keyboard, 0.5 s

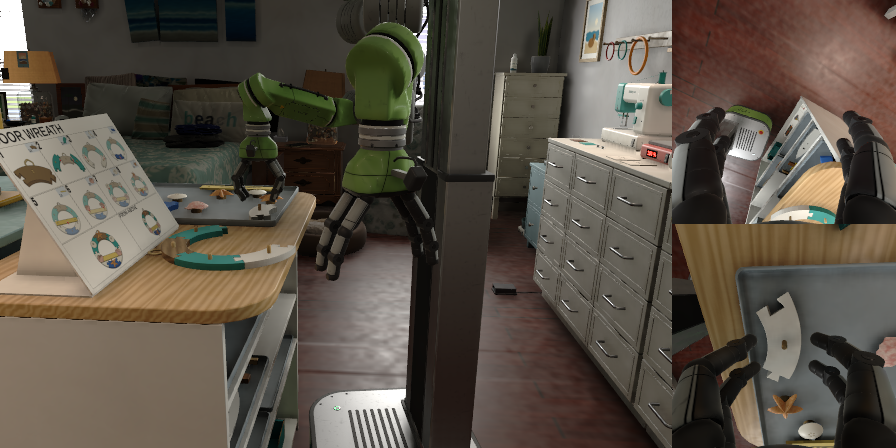R -191 299 1367, 0 100 0, -100 0 7, 59, tips 18 -37 146, 18 37 146, -18 38 146, -18 -37 146. L 59 239 699, 0 100 0, -91 0 -42, 126, tips 18 74 147, 18 -74 147, -18 -74 147, -18 74 147. Base. Camera 359, 0 26 96, 100 -1 0

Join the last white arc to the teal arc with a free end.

R> d1 f19 w1
